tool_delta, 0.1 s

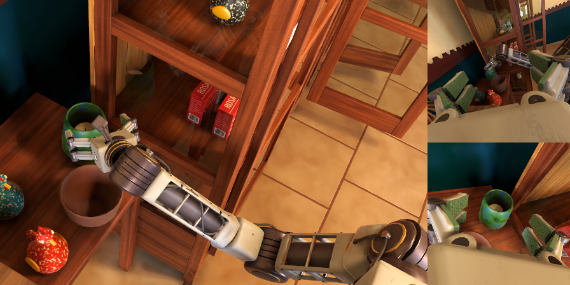R -94 980 704, -39 55 74, 88 0 47, 112. L -95 799 226, 26 7 96, 96 6 -26, 112. Camera 1178, 14 80 58, 99 -17 0

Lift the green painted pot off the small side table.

R500509524516507490500 L500500500500500500500
